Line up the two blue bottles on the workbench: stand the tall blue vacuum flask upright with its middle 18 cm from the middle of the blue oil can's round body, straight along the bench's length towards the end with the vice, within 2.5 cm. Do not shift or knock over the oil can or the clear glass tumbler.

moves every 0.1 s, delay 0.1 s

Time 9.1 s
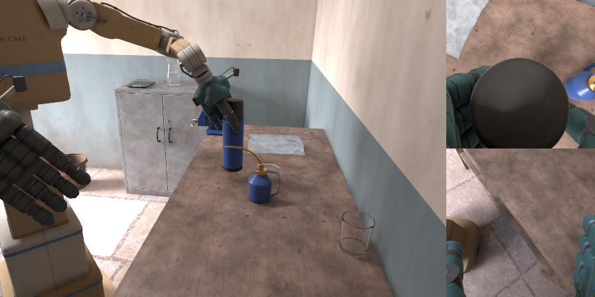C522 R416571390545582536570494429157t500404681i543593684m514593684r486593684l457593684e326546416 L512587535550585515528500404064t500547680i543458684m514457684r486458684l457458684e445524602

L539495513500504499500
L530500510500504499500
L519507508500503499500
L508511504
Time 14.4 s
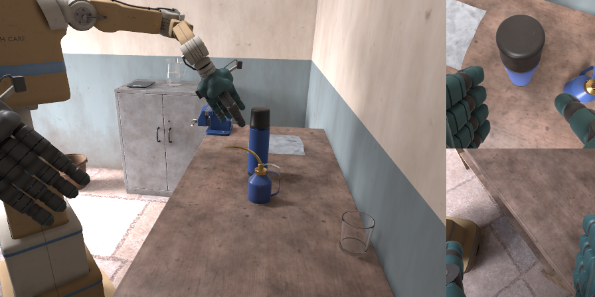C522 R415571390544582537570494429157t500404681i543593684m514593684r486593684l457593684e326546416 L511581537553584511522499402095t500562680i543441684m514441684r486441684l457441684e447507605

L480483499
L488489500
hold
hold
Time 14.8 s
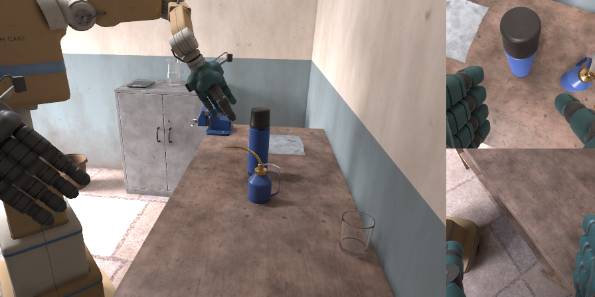C522 R416571390544582536570494429157t500404681i543593684m514593684r486593684l457593684e327546416 L504576536552585511522500402095t500562680i543441684m514441684r486441684l457441684e448490603

hold
hold
hold
L497496503
L497495504
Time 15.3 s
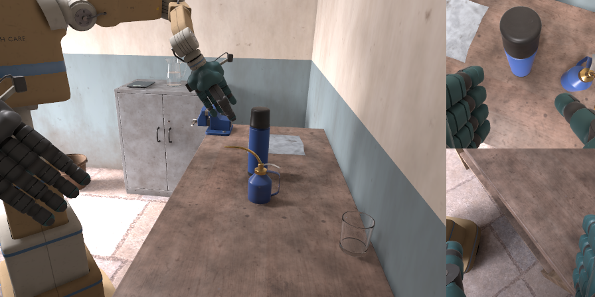C522 R416571390544582536570494429157t500404681i543593684m514593684r486593684l457593684e327546416 L505576536552585511522500402095t500562680i543441684m514441684r486441684l457441684e448490603

hold
hold
hold
hold
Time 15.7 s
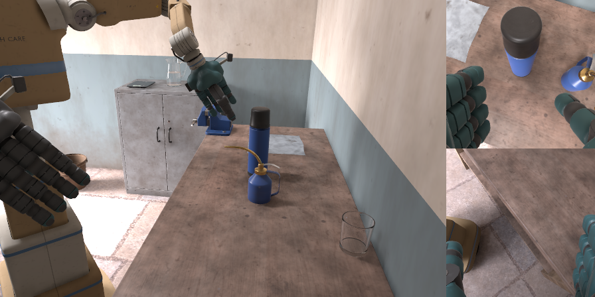C522 R416571390545582536570494429157t500404681i543593684m514593684r486593684l457593684e327546416 L504576536552585512522500402095t500562680i543441684m514441684r486441684l457441684e449487602

hold
hold
hold
hold
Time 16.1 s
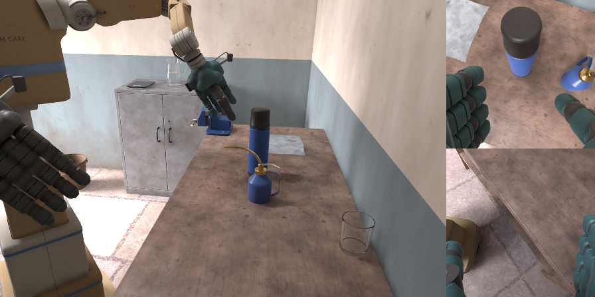C522 R416571390544582536570494429157t500404681i543593684m514593684r486593684l457593684e327546416 L504576536552585511522500402095t500562680i543441684m514441684r486441684l457441684e449487602

hold
hold
hold
hold
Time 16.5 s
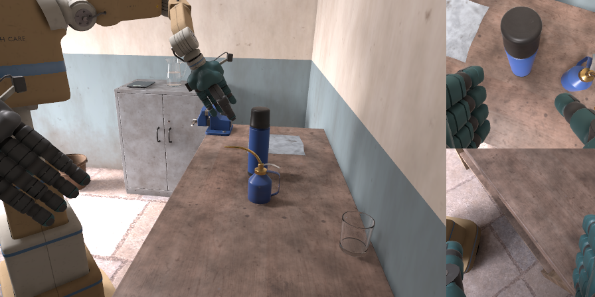C522 R416571390544582536570494429157t500404681i543593684m514593684r486593684l457593684e327546416 L504576536552585511522500402095t500562680i543441684m514441684r486441684l457441684e449487602

done
